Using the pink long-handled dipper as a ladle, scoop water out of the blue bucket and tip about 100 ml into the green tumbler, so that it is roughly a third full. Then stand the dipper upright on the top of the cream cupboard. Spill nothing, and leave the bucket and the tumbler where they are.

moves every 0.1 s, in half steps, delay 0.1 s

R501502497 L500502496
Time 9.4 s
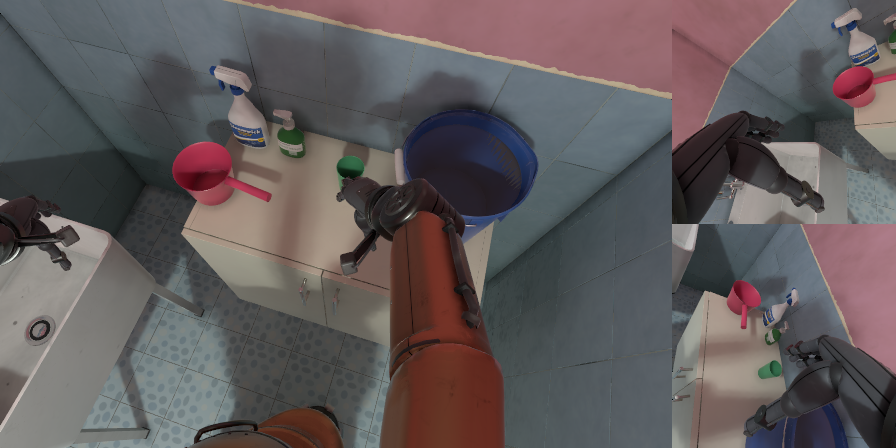C566 R506650315499600500454500589081t513490603i518589604m503590605r489590602e512570222 L394641305500600500546500411080t513510603i518411604m503411605r489410602e396574204

R503502497 L503502497
hold
R502502495e508508527
Re512510525
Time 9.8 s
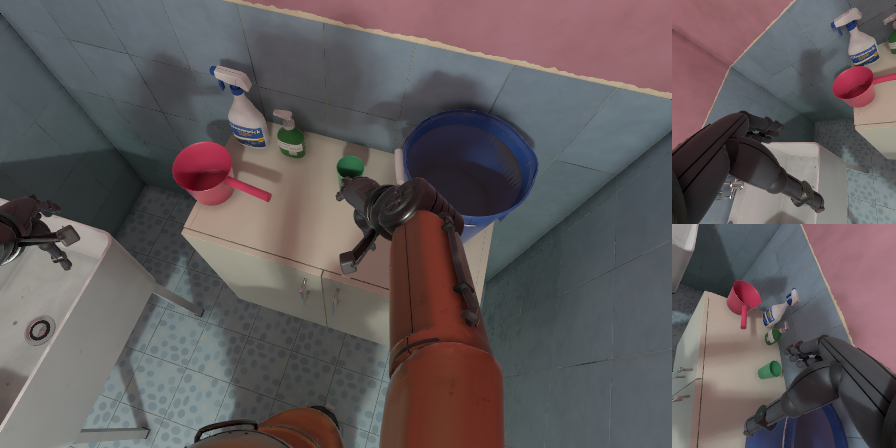C566 R506650315500600500454500589081t513490603i518589604m503590605r489590602e512570222 L394641305500600500546500411080t513510603i518411604m503411605r489410602e396574204

hold
hold
Re504506528
hold
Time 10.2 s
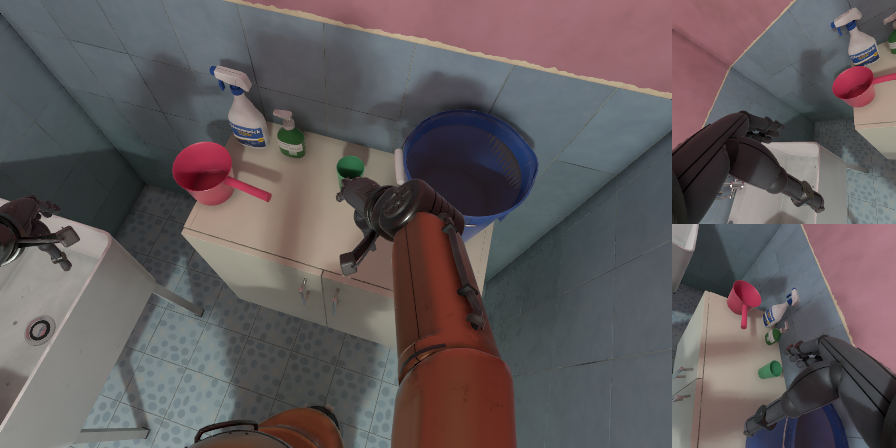C566 R506650315500600500454500589081t513490603i518589604m503590605r489590602e514571222 L394641305500600500546500411080t513510603i518411604m503411605r489410602e396574204

Re504506526
R505500496
R500498496e501504525
R500498494e503504525
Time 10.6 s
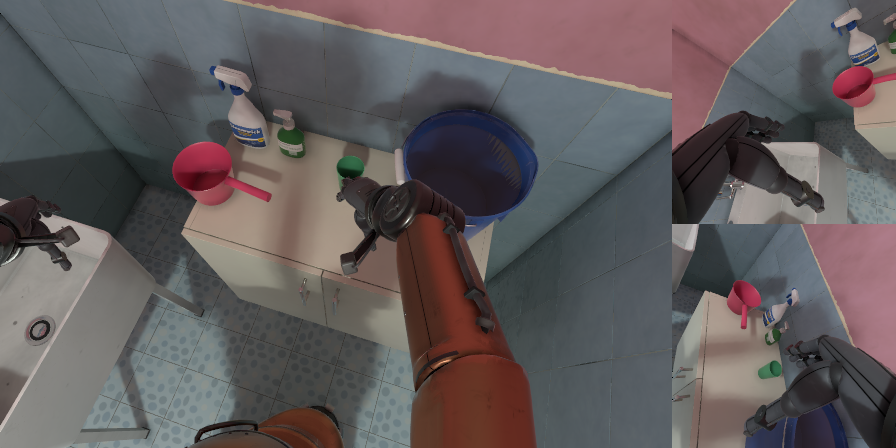C566 R506650315499600500454500589081t513490603i518589604m503590605r489590602e518573221 L394641305500600500546500411080t513510603i518411604m503411605r489410602e396574204

R497496493e500504523
R500498489e499502524
Re499504524
Re501504525
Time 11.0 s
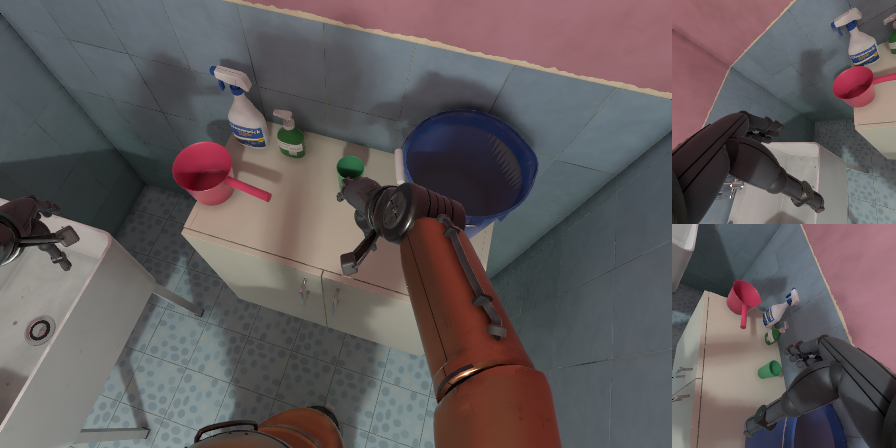C566 R506650315500600500454500589081t513490603i518589604m503590605r489590602e524575219 L394641305500600500546500411080t513510603i518411604m503411605r489410602e396574204

Re505506524
Re508508525
Re509510524
Re512512525
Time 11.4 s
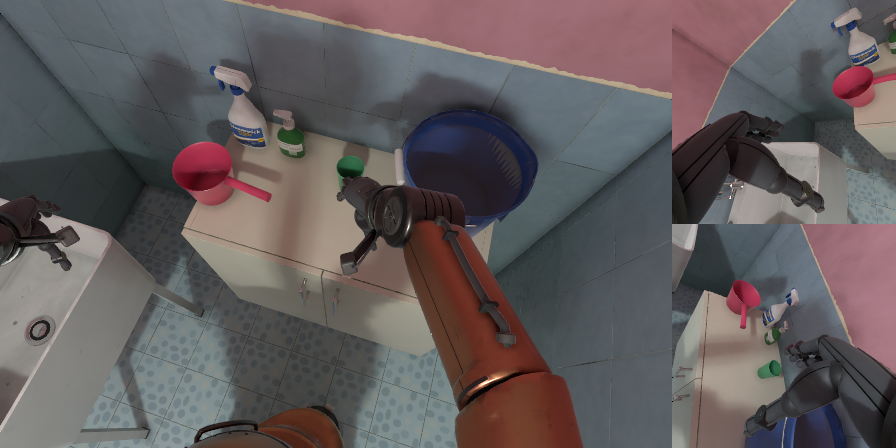C566 R506650315500600500454500589081t513490603i518589604m503590605r489590602e529578218 L394641305500600500546500411080t513510603i518411604m503411605r489410602e396574204

Re515514527
R501502491t500501500i500499500m500499500r500499500e517518528
R498506494503502501500t500512501i500488501m500488500r500488500e507510529
R489510498505504502500t500511501i500486501
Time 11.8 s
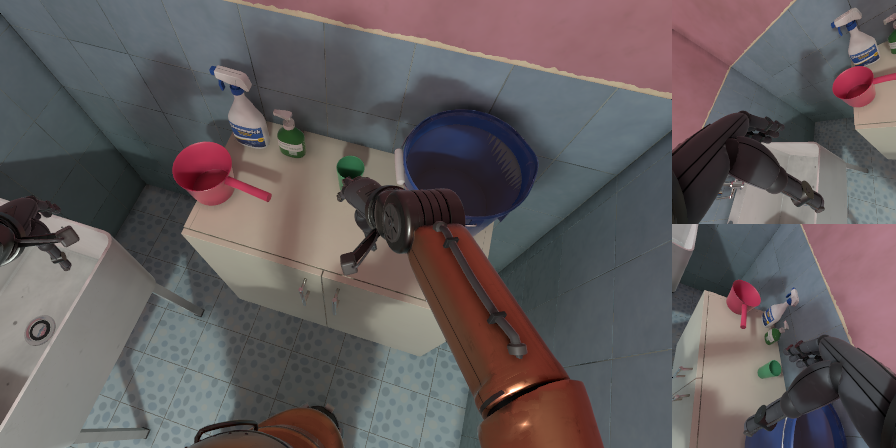C566 R506650315500600500454500589081t513490603i518589604m503589605r489590602e536583218 L394641305500600500546500411080t513510603i518411604m503411605r489410602e396574204

R474518504511506500500t500514501i500487501m500488500r500489500
R463528510516510498500t500505500i500496500m500495500
R449536513523514500500t500505500i500497500m500495500r500495500
R444542515528518500500t500504500m500499500r500496500
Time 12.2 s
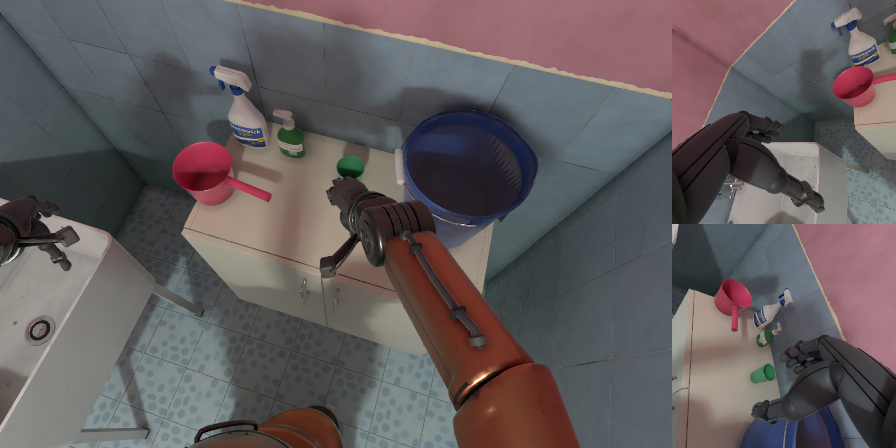C566 R501654318500600507459493591059t513504605i518574606m503576605r490577602e532580220 L394641305500600500546500411080t513510603i518411604m503411605r489410602e396574204

R435540521528522506500t501515500i500492500m500496500
R414548522530516499500t500507500i500497500m500498500e297466602
R435542525533520491500t500498500i500501500e266490599
R440538528534522493500
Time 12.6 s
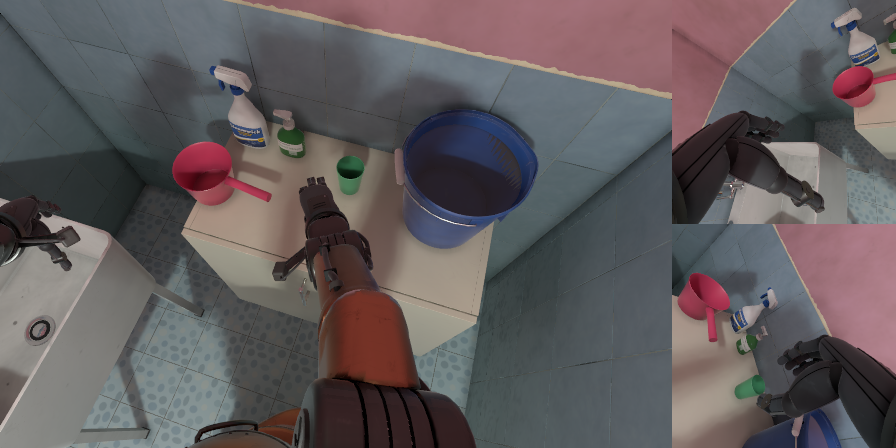C566 R486665327504595530472473592045t513513605i518569606m503573605r490573602e505571234 L395641305500600500546500411080t513510603i518411604m503411605r489410602e396574204

R443550531533522498500
R439556532533520498500
R439556532532522499500
R435554532532522499500
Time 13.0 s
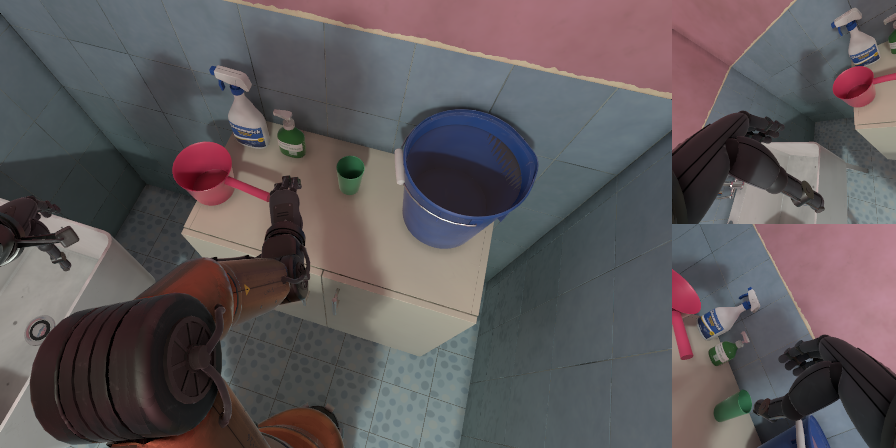C566 R474675335514585550487451586054t513507605i518573606m503573605r490573602e464579249 L394641305500600500546500411080t513510603i518411604m503411605r489410602e396574203

R435554532533520496500
R437554531533520496500
R438554533532522499500
R438554533532522499500
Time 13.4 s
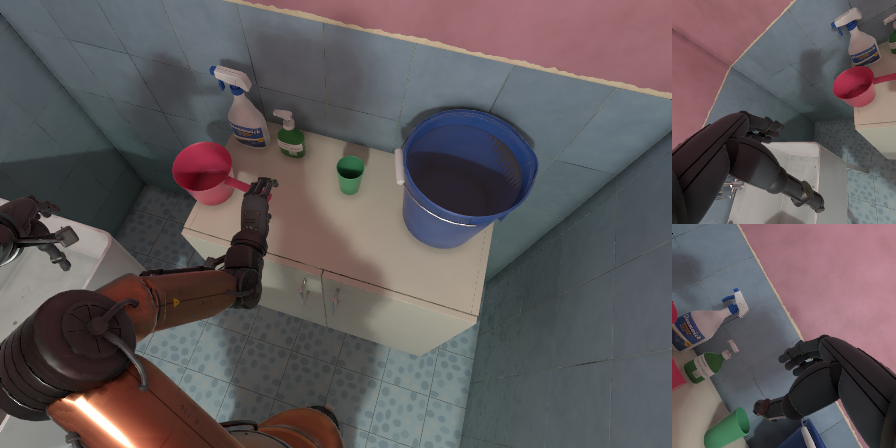C566 R462684342523573564497434575054t513506605i518573606m503573605r490573602e435603255 L394641305500600500546500411080t513510603i518411604m503411605r489410602e396574204

R438554533531522497500
R438554533531522497500
R441552531530520499500
R450546526527518498500
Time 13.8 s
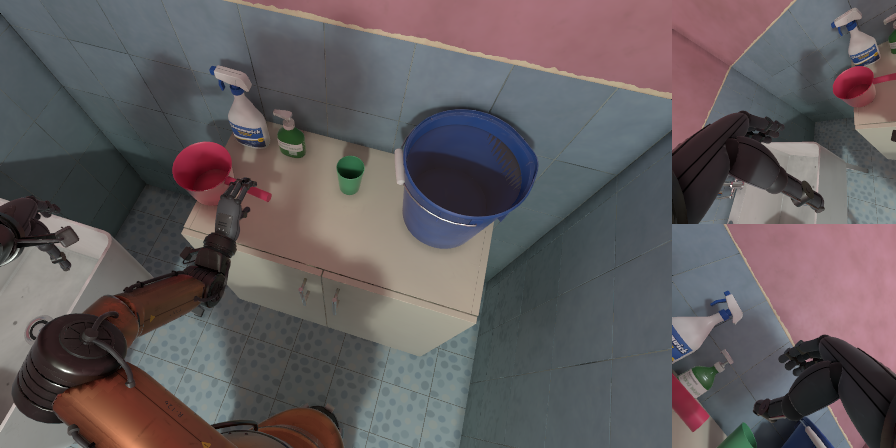C566 R447696352537554576507417556054t513506605i518573606m503573605r490573602e421628254 L394641305500600500546500411080t513510603i518411604m503411605r489410602e396574204

R462536519521514498500
R476522511515510499500
R487512505509506501500
R496504501
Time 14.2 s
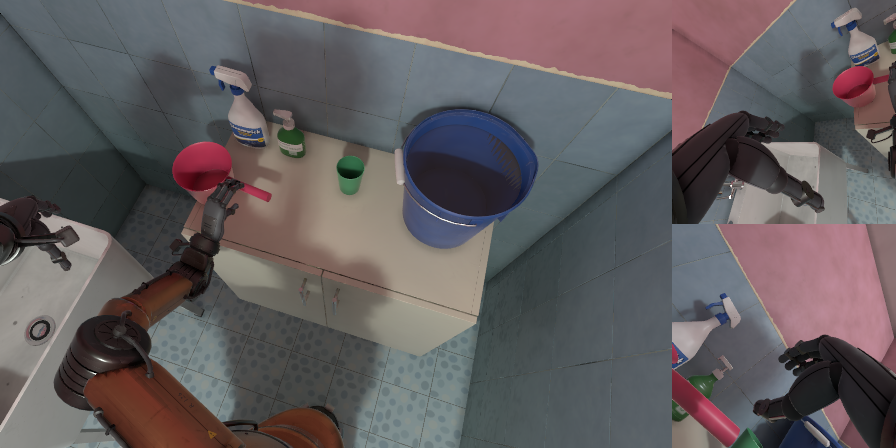C566 R439703356545543578511410543054t513506605i518573606m503573605r490573602e421645257 L394641305500600500546500411080t513510603i518411604m503411605r489410602e396574204

hold
hold
hold
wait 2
R504500494
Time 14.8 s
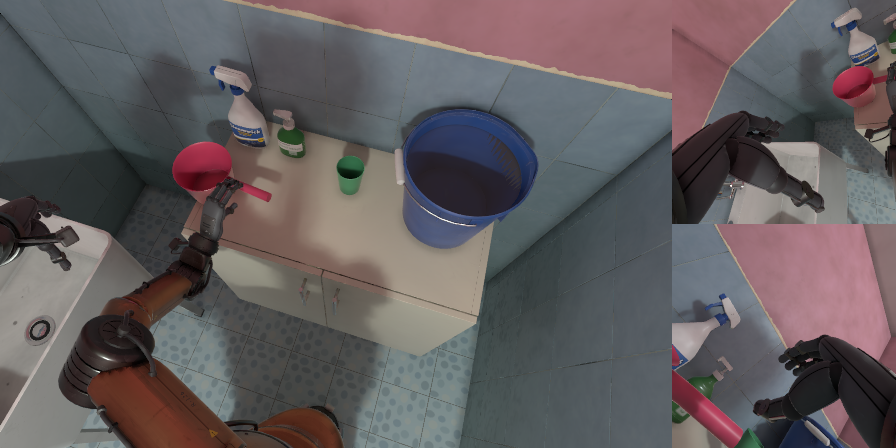C566 R439703357545543578511410542054t513506605i518573606m503573605r490573602e421647258 L394641305500600500546500411080t513510603i518411604m503411605r489410602e396574204

hold
hold
hold
R503504497 L502504495
R503516497e509536512 L502516495e497530527
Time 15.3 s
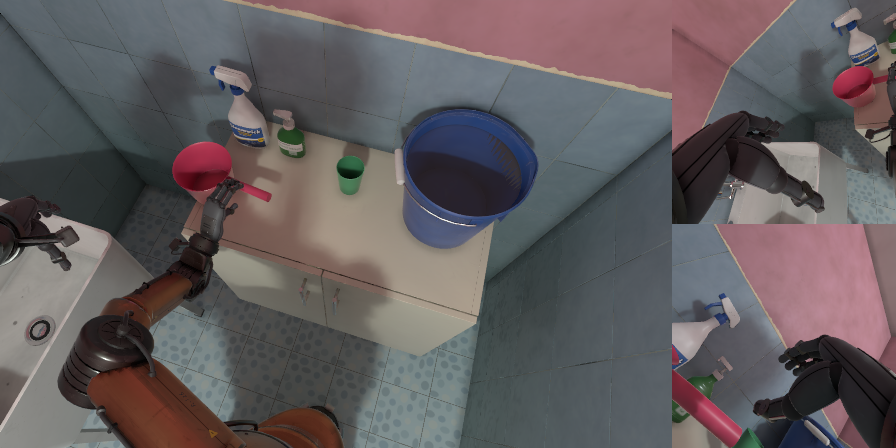C566 R439703356545543578511410542054t513506605i518573606m503573605r490573602e421646258 L394641305500600500546500411080t513510603i518411604m503411605r489410602e396574204

R503532497e509554512 L503534497e497548527
R500546496e509564513 L501548497e496560529
R501550497e512566515 L501552497e496558529
R503546497e512566515 L502548495e498556529
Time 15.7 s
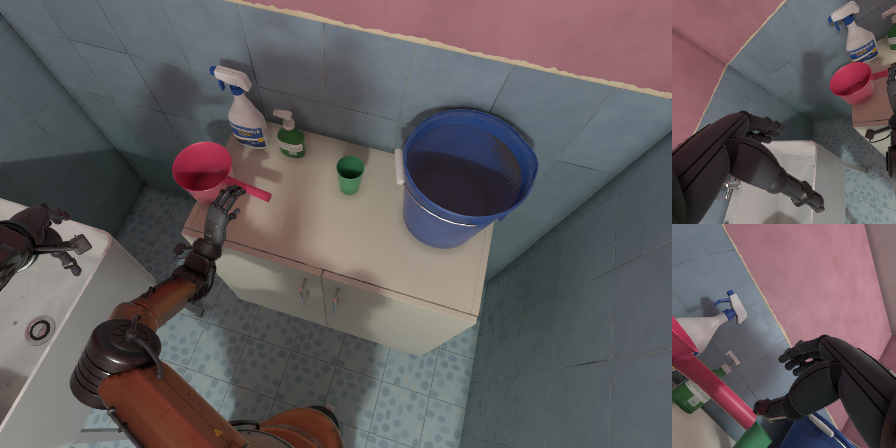C566 R439711356545543578511410542054t513506605i518573606m503573605r490573602e421653258 L394648305500600500546500411080t513510603i518411604m503411605r489410602e396580204

R503536497e509558512 L502538495e497556525
R501520497e508542510 L503520497e496546523
Re509526512
hold
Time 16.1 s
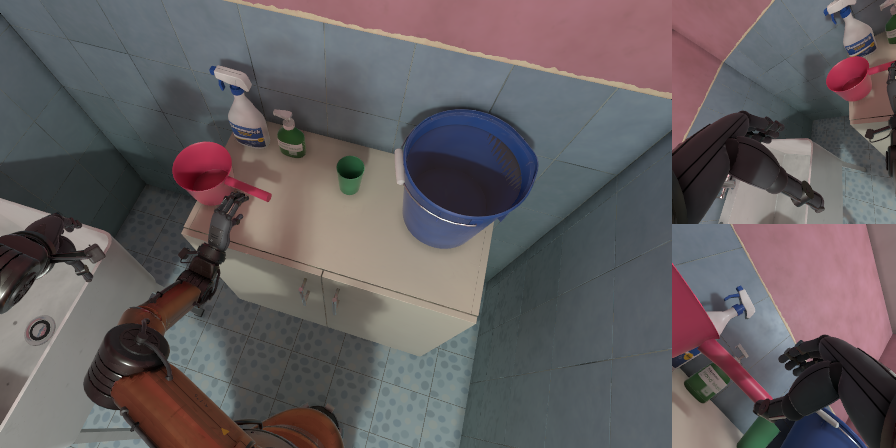C566 R439717357545542578511410542054t513506605i518573606m503573605r490573602e421661258 L394655305500600500546500411080t513510603i518411604m503411605r489410602e396589204

hold
hold
R503502497
R507504502
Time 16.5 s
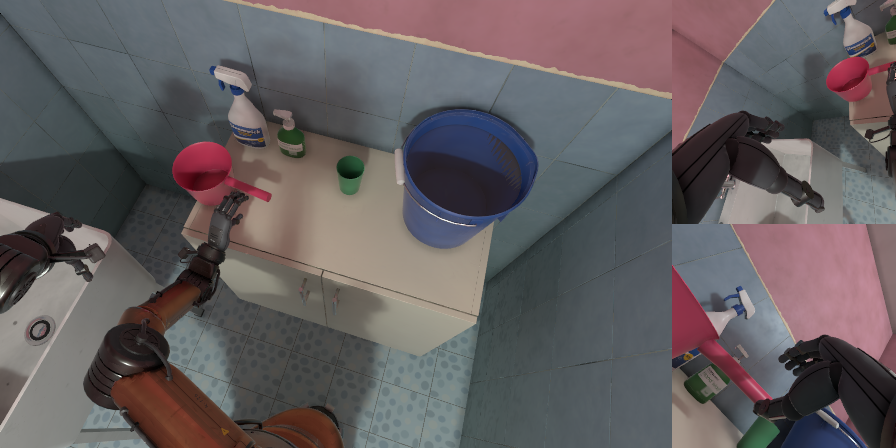C566 R439717357545543578511410542054t513506605i518573606m503573605r490573602e421661258 L394655305500600500546500411080t513510603i518411604m503411605r489410602e396588204

R511508513 L502502495
R518514525
R524520536
R531526546
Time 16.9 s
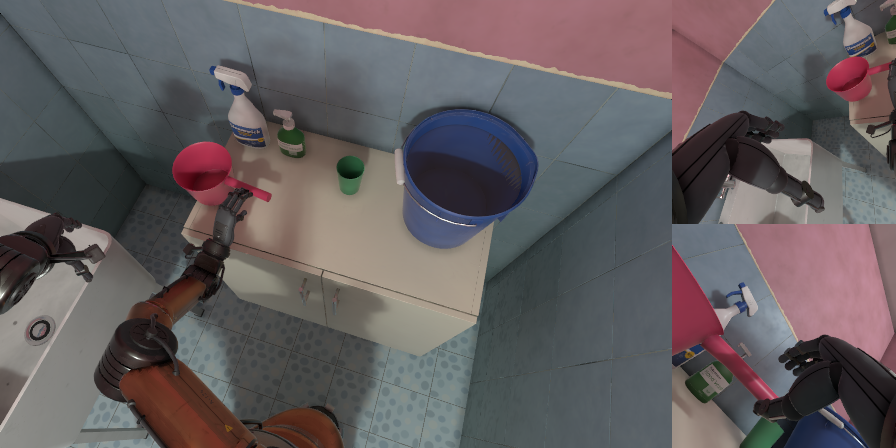C566 R441719360545543578511410542054t513506605i518573606m503573605r490573602e423663260 L394655305500600500546500411080t513510603i518411604m503411605r489410602e396588204

R533528552
R534526549
R532526543
R526520533
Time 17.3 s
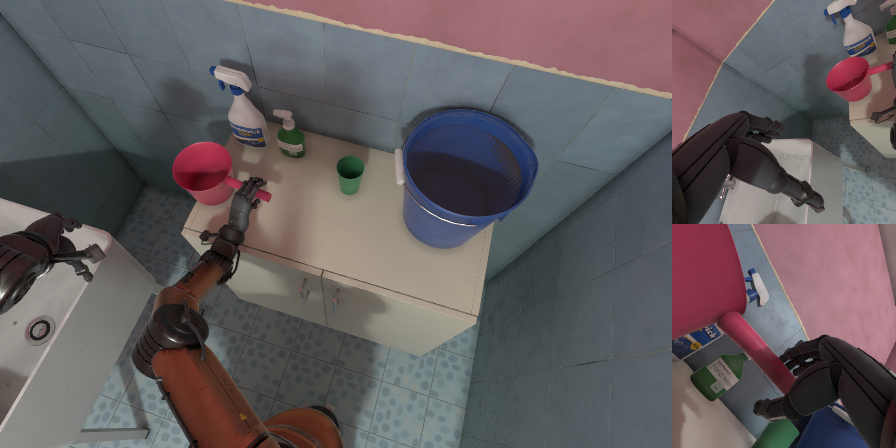C566 R448726372545543578511410542054t513506605i518573606m503573605r490573602e431672268 L394655305500600500546500411080t513510603i518411604m503411605r489410602e396588204

R519514523
R514508514
R510504505
R506502498500500500500
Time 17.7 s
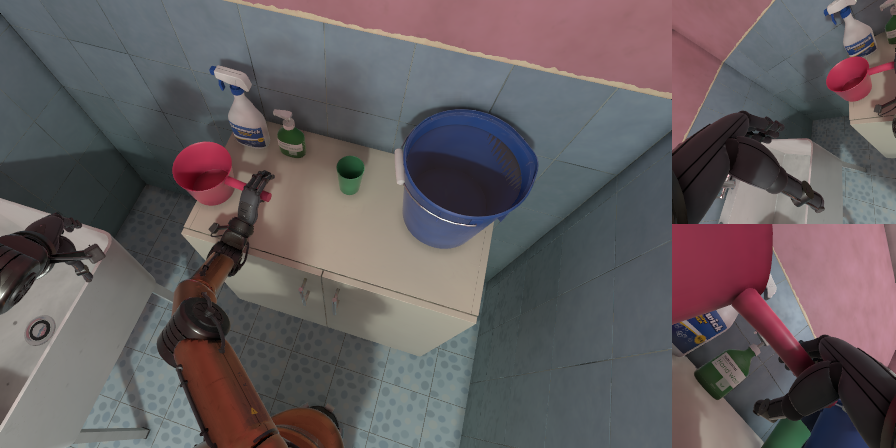C566 R452729378545542578511410542054t513506605i518573606m503573605r490573602e438678272 L394655305500600500546500411080t513510603i518411604m503411605r489410602e396588204

hold
hold
R504498494
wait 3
R502498495
hold
hold
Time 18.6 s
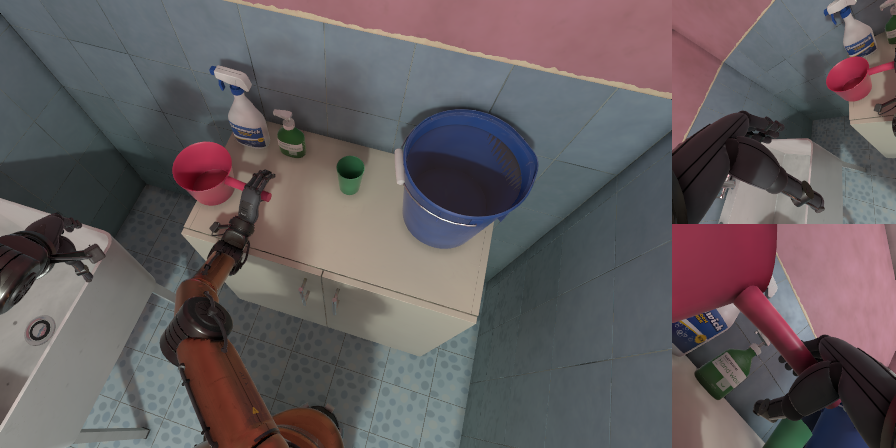C566 R452729379545542578511410542054t513506605i518573606m503573605r490573602e439679273 L394655305500600500546500411080t513510603i518411604m503411605r489410602e396588204

hold
Rt514511500i500488500m500490500r500489500
Rt514518501i502494502m499494503r498492502
Rt513521499i502487499m500487497r498487498
Rt510522497i501487498m500487497r499487497
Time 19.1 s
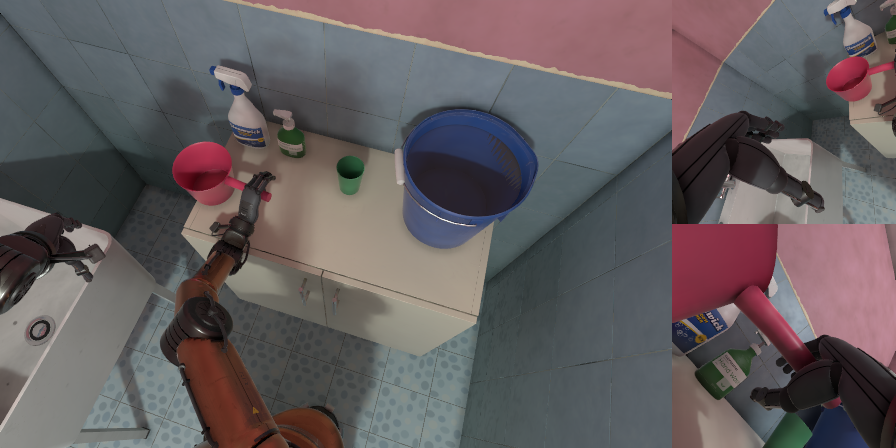C566 R452729379546542578511410542036t524517606i519566607m503566607r489565603e439679273 L394655305500600500546500411080t513510603i518411604m503411605r489410602e396588204

Rt509519495i500487498m501487496r501487497
Rt507513496i499487497m501488495r502488496
Rt506507497i499488496m501488495r502489495
Rt505503498i499488495m500489494r501489495
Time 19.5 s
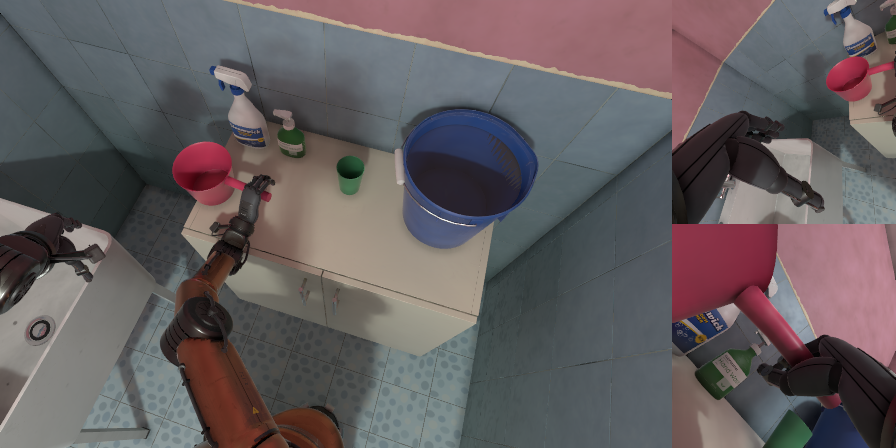C566 R452729379546542578511410542000t534538601i519550604m504550601r489550599e439679273 L394655305500600500546500411080t513510603i518411604m503411605r489410602e396588204

Rt505501498i499488494m500490493r501489494
Rt505501498i498489493m500490492r501490493
Rt505500498i498489493m500491492r502490493
Rt505500498i498492493m500491491r502491492
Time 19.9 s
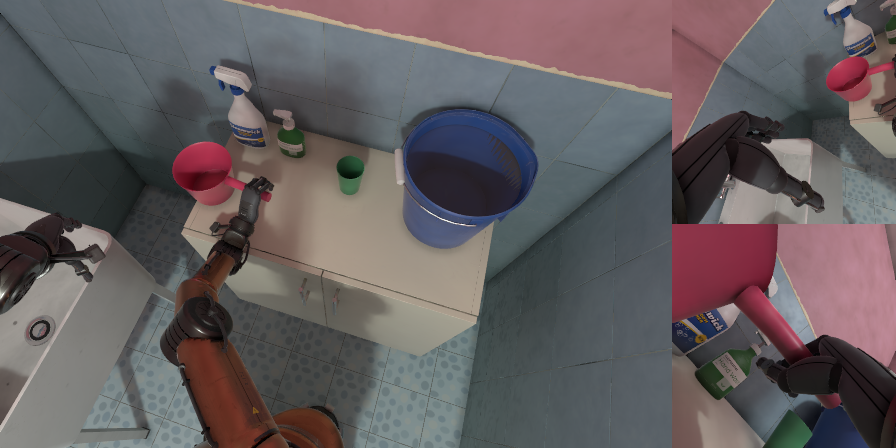C566 R452729379546542578511410542000t539540599i518536597m504539594r490538592e439679273 L394655305500600500546500411080t513510603i518411604m503411605r489410602e396588204

Rt505500498i498495494m500492491r502492492
Rt505500499i500497496m500493491r501492491
Rt504500499i500497496m500494491r501493491
Rt504501499i500498496m500494491r500494491
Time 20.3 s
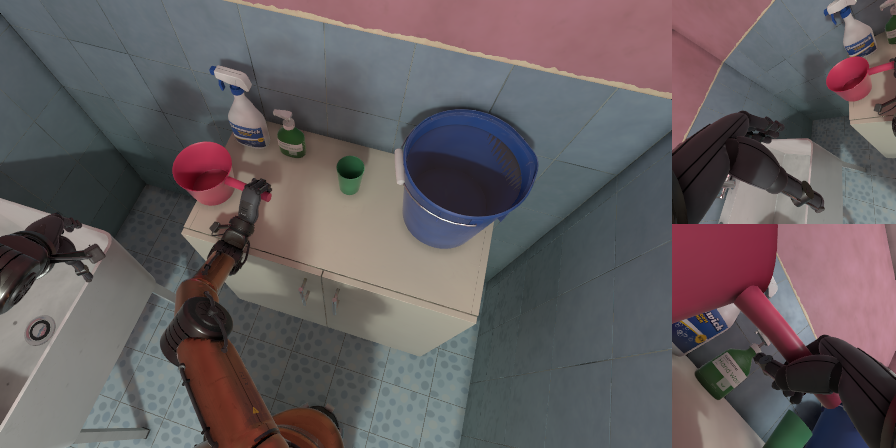C566 R452729379546542578511410542000t546540597i516528589m504528582r493526581e439679273 L394655305500600500546500411080t513510603i518411604m503411605r489410602e396588204

Rt504501498i500498496m501496491r500494490
Ri500499496m501498493r500496491
Ri500499497m500500495r500498493
Ri500499496m500501495r500500495
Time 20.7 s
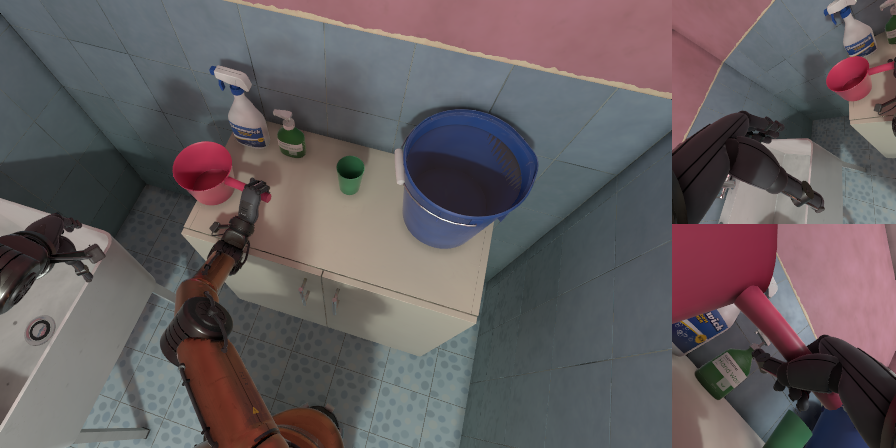C566 R452729379546542578511410542000t551541595i516526584m505523571r493520570e439679273 L394655305500600500546500411080t513510603i518411604m503411605r489410602e396588204

Ri500499497m500501496r500501496
Rt501500499i500499496m500501496r500501496
Ri500500496m500501496r500501496
Rm500501496r500501496
Rt501500500i500500497m500502497r500501496
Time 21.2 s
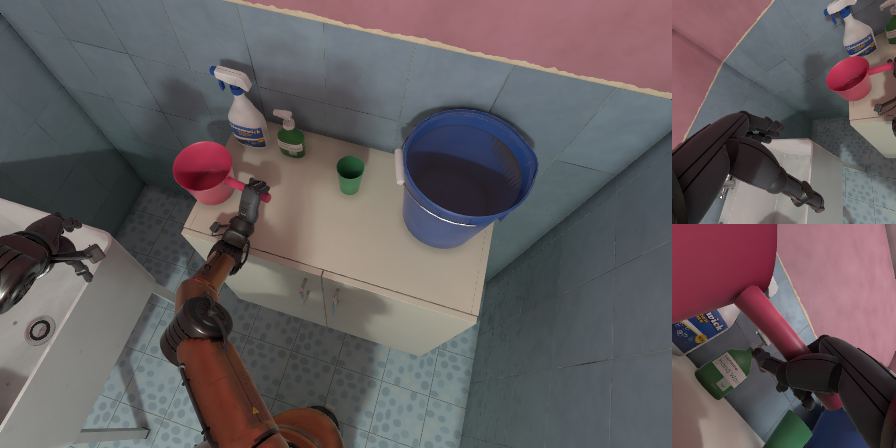C566 R452729379546543578511410542000t551541594i516524579m505525566r493521564e439679273 L394655305500600500546500411080t513510603i518411604m503411605r489410602e396588204

Rt503500499i500500496m500502497r500502497
Rt504501498i500500496m500502497r500502497
Rt505501497i500500496m500502497r500502497
Rt504502497i500500497m500502497r500502497
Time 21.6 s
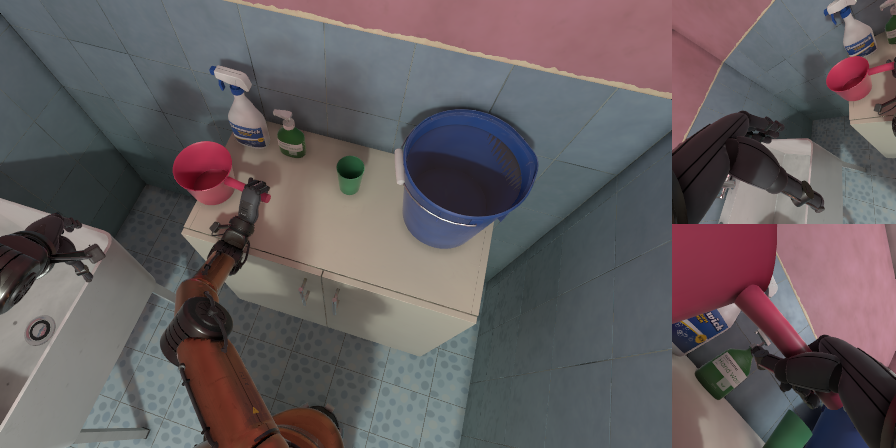C566 R452729379546543578511410542000t554541593i516525574m505527562r493523559e439679273 L394655305500600500546500411080t513510603i518411604m503411605r489410602e396588204

Rt504502496i500501496m500502497r500502496
Rt504502496m500502497r500502496
Rt504502496i500501496m500503497r500502496
Rt504502497i500501497r499502497
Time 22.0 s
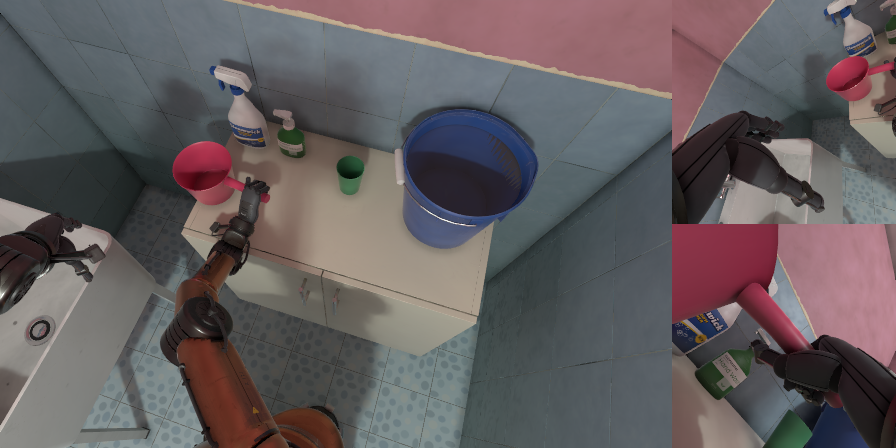C566 R452729379546542578511410542000t559543589i516525570m505528558r493526555e439679273 L394655305500600500546500411080t513510603i518411604m503411605r489410602e396588204

Rt504502496i500501496m500503498r499502497
Rt504502496i500501496m500503498r499502497
Rt504502496i501501496r499503497
Rt504502496i501501496m499504499
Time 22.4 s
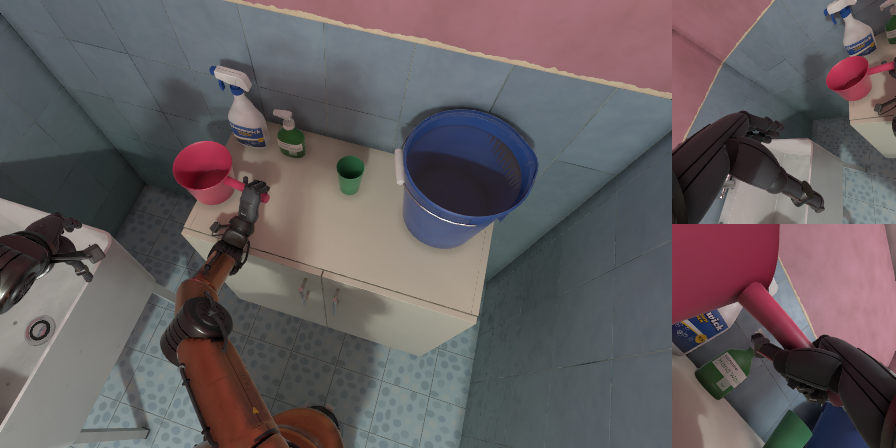C566 R452729379546542578511410542000t564546584i516527566m505530557r492528552e439679273 L394655305500600500546500411080t513510603i518411604m503411605r489410602e396588204

Rt503502496i501501496r500503498
Rt502501497i500501496
Rt502501497i500502497m500503498r501503498
Rt503502496i499502497m501503497r501503497
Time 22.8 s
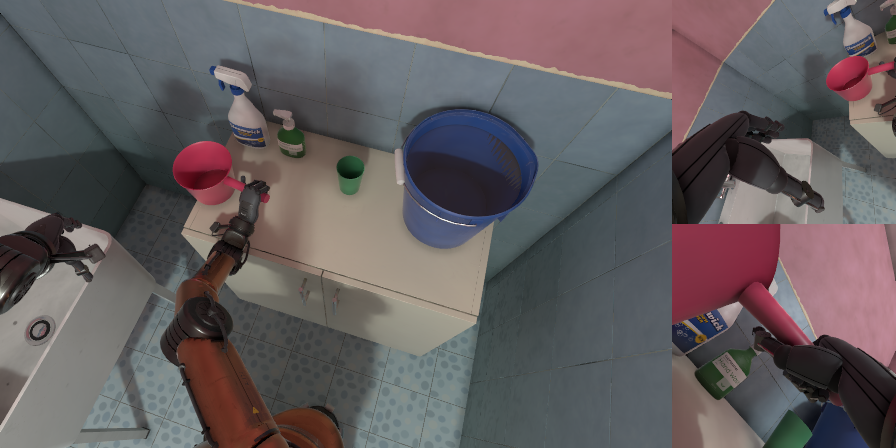C566 R452729379546542578511410542000t568548580i517528561m504531557r492529552e439679273 L394655305500600500546500411080t513510603i518411604m503411605r489410602e396588204

Rt503502496i499502498m502502497
Rt501500498i499502498m502502497r501502496
Rt502497498i500502497m502503497r500502496
Rt504496496i501502497m500503498r499502496
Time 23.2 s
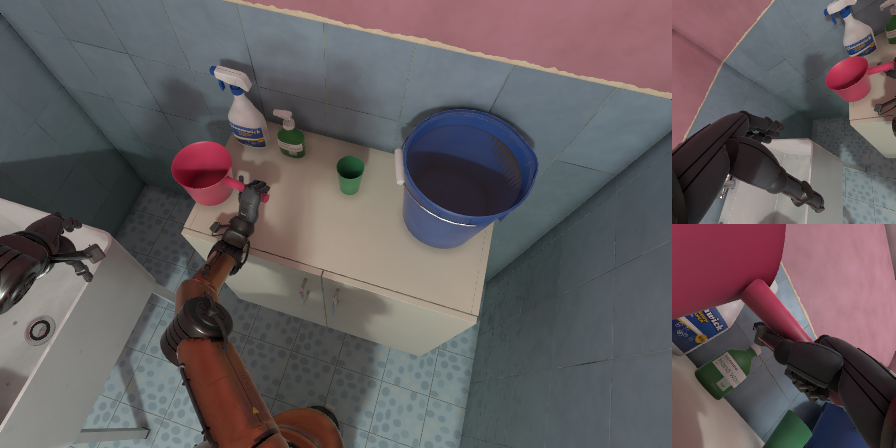C566 R452729379546542578511410542000t571549576i516531558m505531555r493530551e439679273 L394655305500600500546500411080t513510603i518411604m503411605r489410602e396588204

Rt507498492m499504499r498502497
Rt507502489i502502497m498504500r498503498
Rt505508486m497505501r498503499
hold
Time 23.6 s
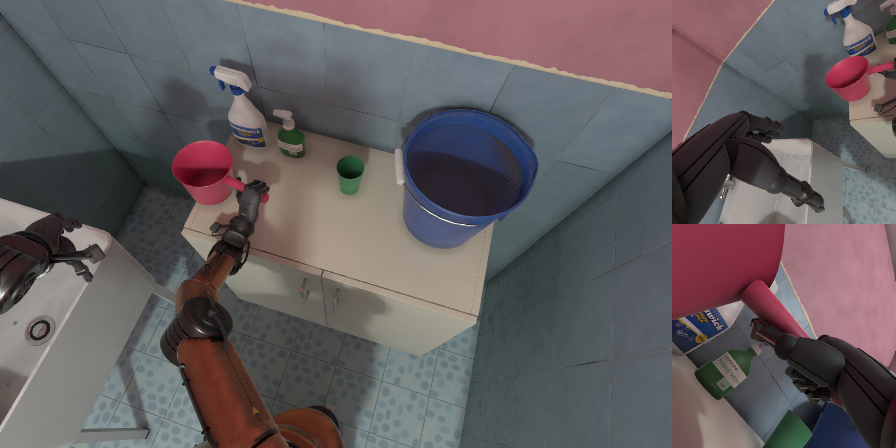C566 R452729379546542578511410542000t576546571i517532557m505531555r492529550e439679273 L394655305500600500546500411080t513510603i518411604m503411605r489410602e396588204

Rt503508488i499502497m500503498r500503499
Rt502508489m502502497r501503498
Ri498502496m503502495r502503497
R507494491500500500500t502507490m503502495
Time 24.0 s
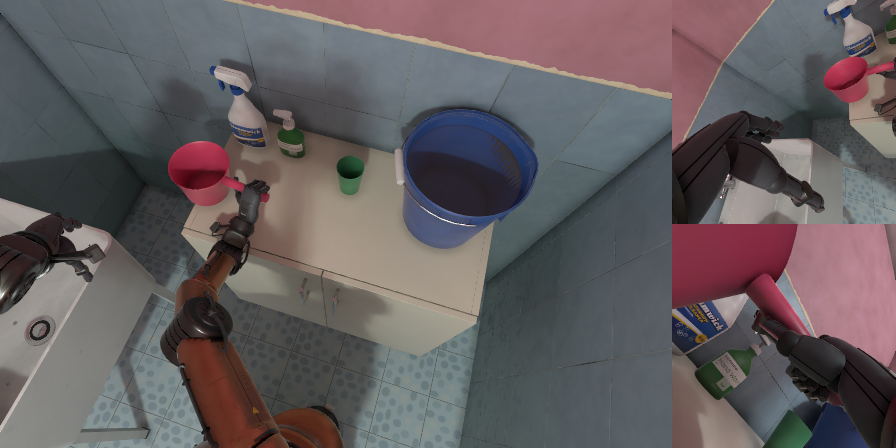C566 R452729379546542578511410542000t578549565i517533556m504532556r492530552e439679273 L394655305500600500546500411080t513510603i518411604m503411605r489410602e396588204

R515486490499500498500t502507490i499501495r501502496
R525470488498502494500m500502496r499502496
R539454485497504493500
R553438482496504489500
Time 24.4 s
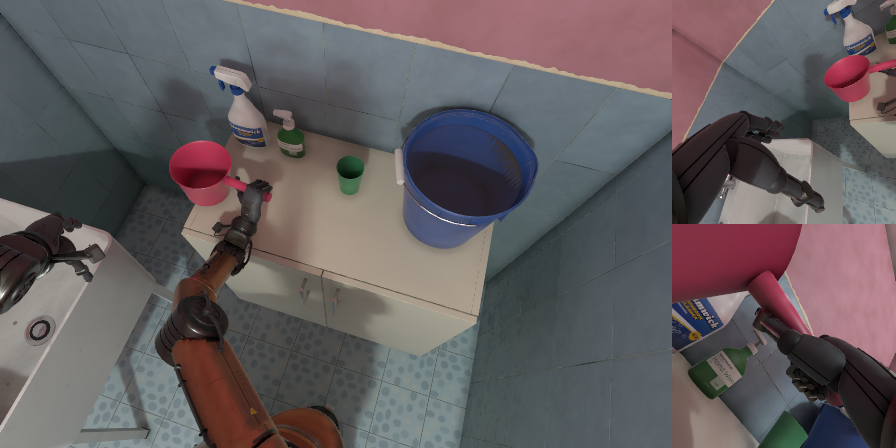C566 R455726378547542578509410543000t580550563i516533555m507531555r494529551e437675273 L394655305500600500546500411080t513510603i518411604m503411605r489410602e396588204

R563426480495506487500e489452498
R569418478494508485500e490448495
R570414477494508483500
R570412477494508483500
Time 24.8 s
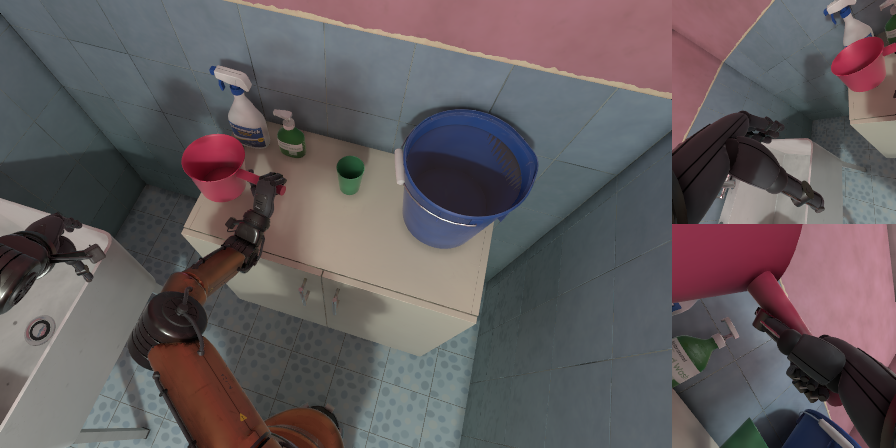C566 R467711374554540574502412547000t580550563i516532555m506531554r493529551e433661270 L394655305500600500546500411080t513510603i518411604m503411605r489410602e396589204

R569412478494508483500
R569412478494508483500
R567412478494510485500
R567410478492510486500
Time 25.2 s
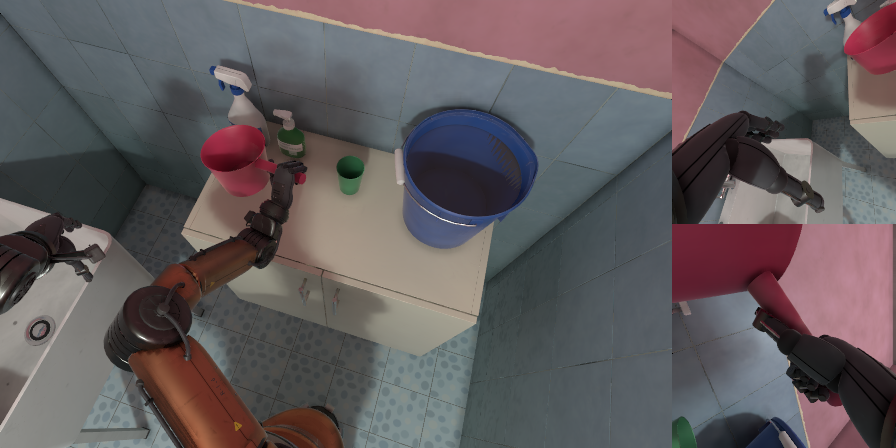C566 R482692369563537569493415552000t580550563i516532555m506531554r493529551e432646268 L394655305500600500546500411080t513510603i518411604m503411605r489410602e396589204

R565410479492510484500
R565412479492510484500e514458497
R566412481491512487500e516460496
R564412482489512487500
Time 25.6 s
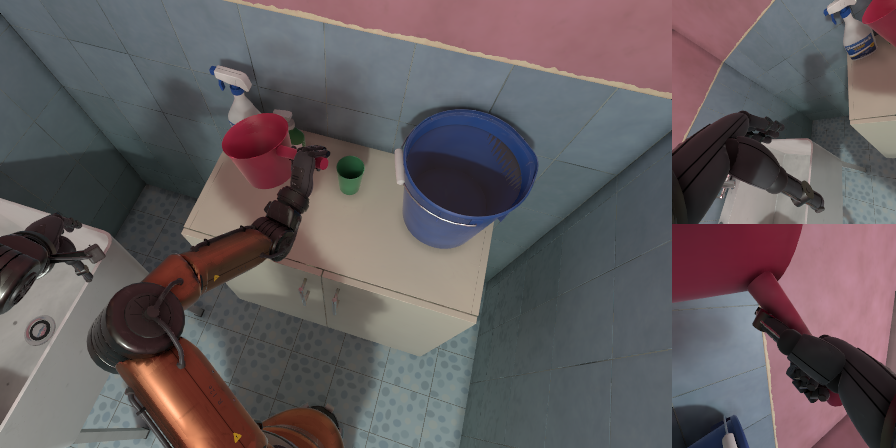C566 R496673365572533561488419558000t580550563i516532555m506531554r493529551e435632266 L394655305500600500546500411080t513510603i518411604m503411605r489410602e396589204

R565414479488512485500
R566412481488512485500
R566414483486514486500
R566416483486514486500
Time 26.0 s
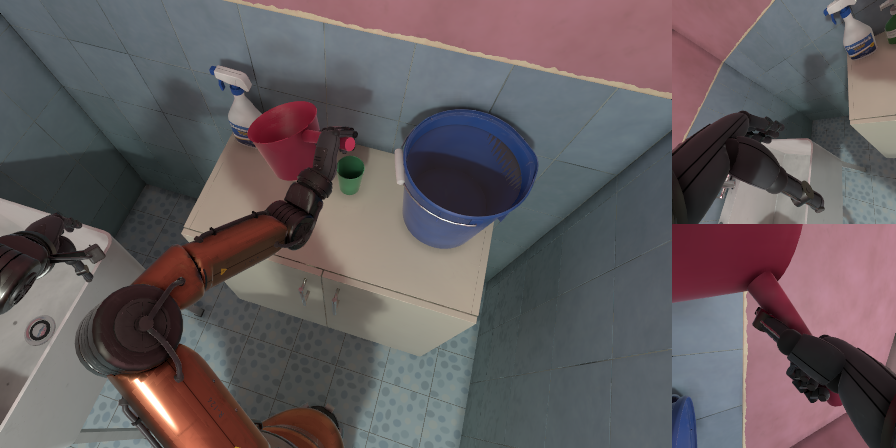C566 R510654361580530551485427567000t580550563i516532555m506531554r493529551e440620262 L394655305500600500546500411080t513510603i518411604m503411605r489410602e396588204

R568416482484514487500
R573418485484516487500
R574420486483516485500
R577426488482518486500
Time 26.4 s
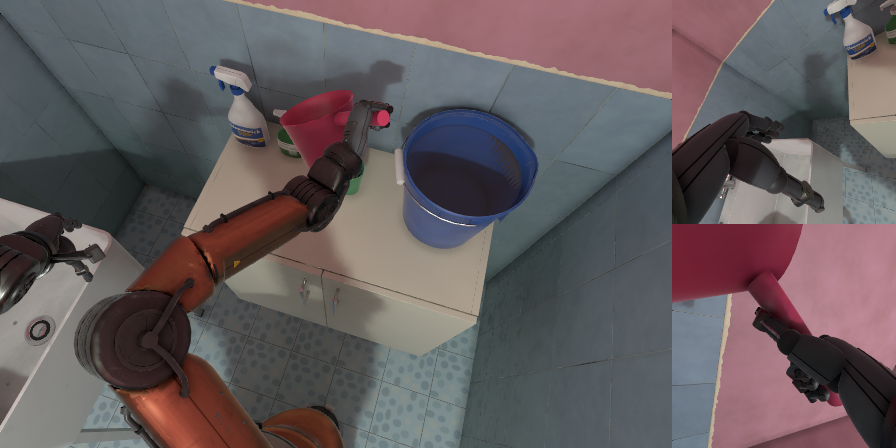C566 R523639358587528540486436576000t580550563i516532555m506531554r493529551e446611260 L394655305500600500546500411080t513510603i518411604m503411605r489410602e396588204

R584432489480520486500
R590446489478522487500
R595458491475522486500
R598474494476522488500
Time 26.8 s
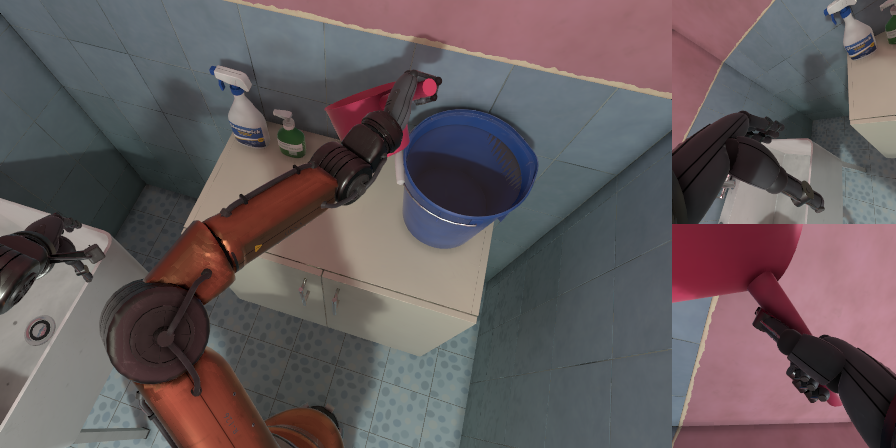C566 R543622356595523521492452587000t580550563i516532555m506531554r493529551e452610263 L394655305500600500546500411080t513510603i518411604m503411605r489410602e396588204

R601492495479522489500
R599510496479522491500
R593524496480520493500
R586532495483518494500
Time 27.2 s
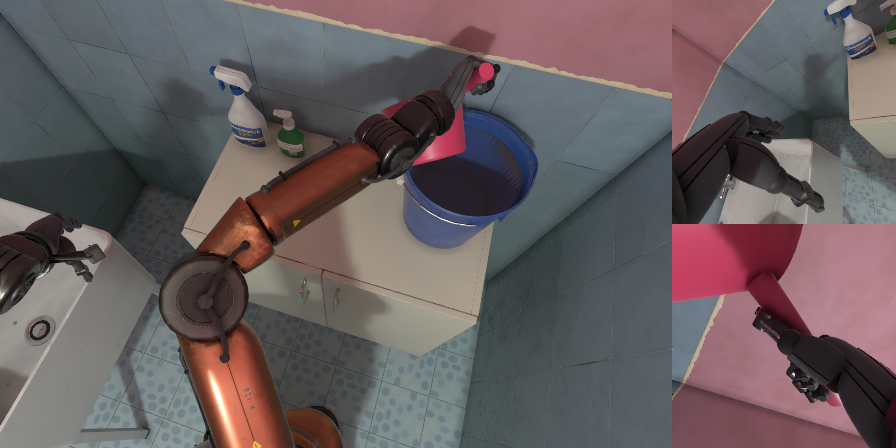C566 R561619355598517504502467594000t580550563i516532555m506531554r493529551e462620276 L394655305500600500546500411080t513510603i518411604m503411605r489410602e396588204

R579538493485516495500
R566540494489512498500
R553538492493510498500
R539530491495506498500
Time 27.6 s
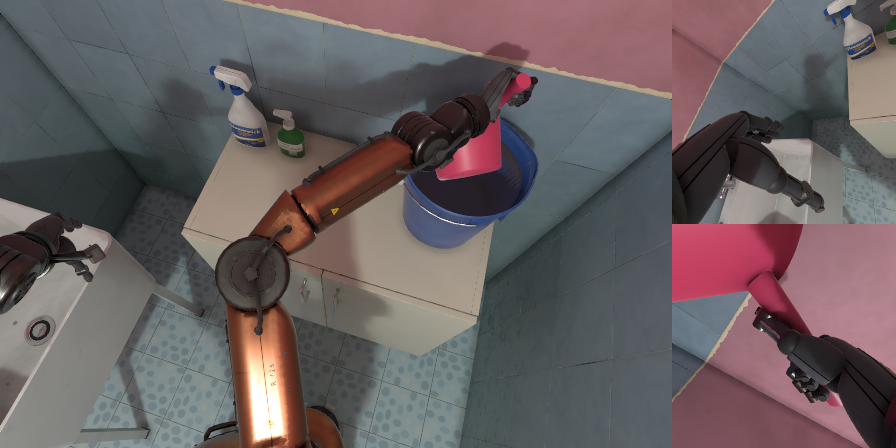C566 R580627355598513488514480597000t580550563i516532555m506531554r493529551e473634285 L394655305500600500546500411080t513510603i518411604m503411605r489410602e396588204

R527520492496504500500
R516508492
hold
hold
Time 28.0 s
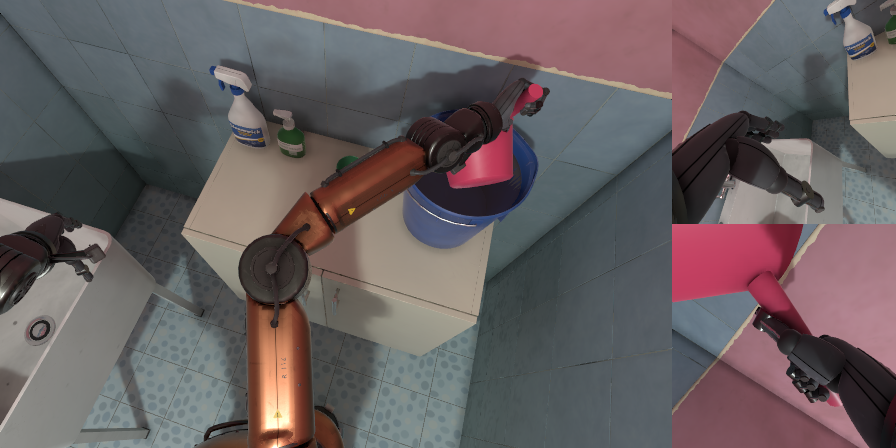C566 R586632355598512484518483597000t580550563i516532555m506531554r493529551e478640288 L394655305500600500546500411080t513510603i518411604m503411605r489410602e396588204

R500498494500500500500
hold
R502498493
hold
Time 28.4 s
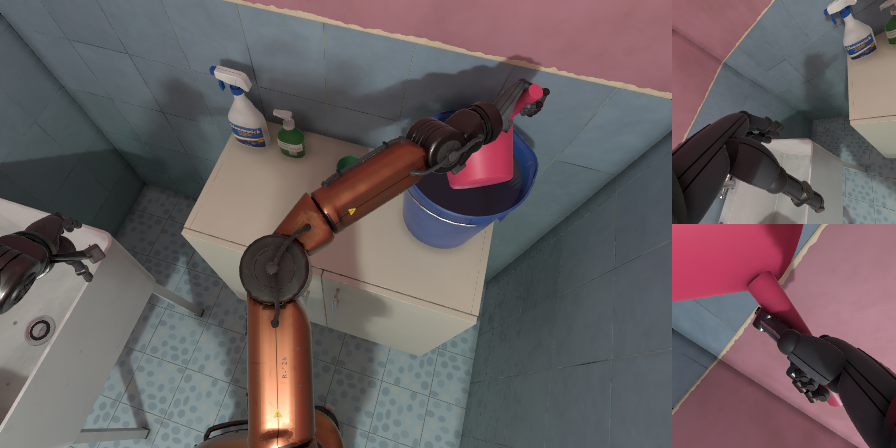C566 R586633355598511484518483597000t580550563i516532555m506531554r493529551e478640288 L394655305500600500546500411080t513510603i518411604m503411605r489410602e396588204

hold
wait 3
R501504491
R501510491499498498500
R502520493
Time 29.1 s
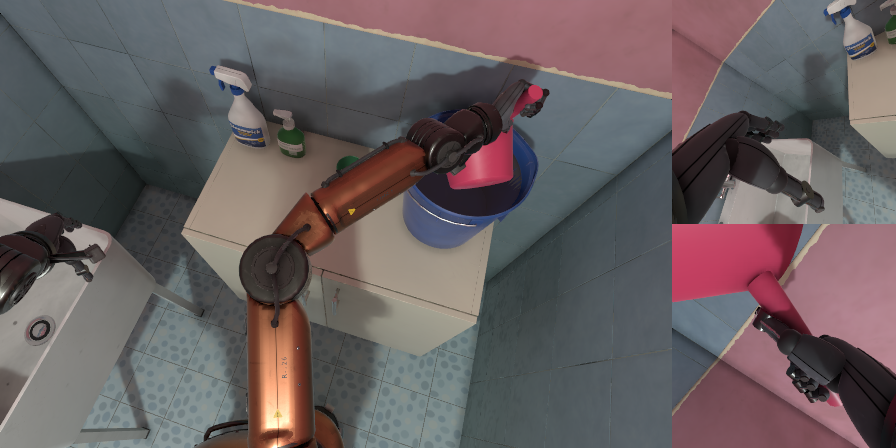C566 R586633355598511484518483597000t580550563i516532555m506531554r493529551e478640288 L394655305500600500546500411080t513510603i518411604m503411605r489410602e396588204

R503528492499498498500
R503536492499496496500
R503540492499496496500
R503538492499498496500
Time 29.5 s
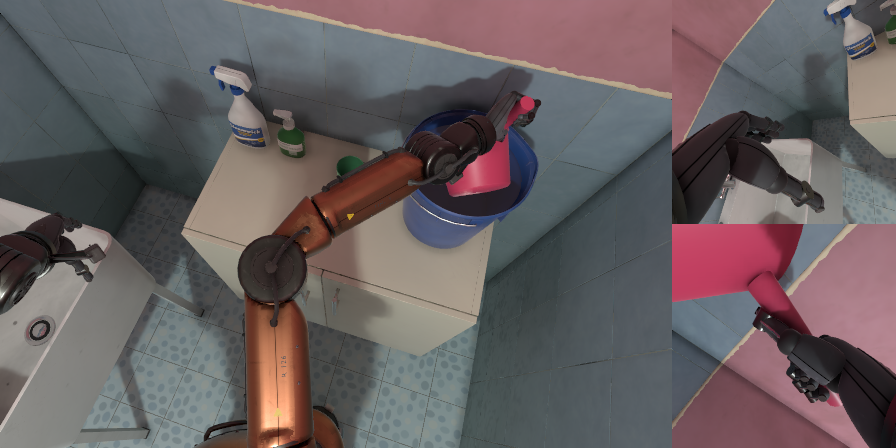C566 R586640355599509486515484598000t580550563i516532555m506531554r493529551e477642288 L394655305500600500546500411080t513510603i518411604m503411605r489410602e396588204

R503532492497498497500
R503520492
R503508490
R503502490
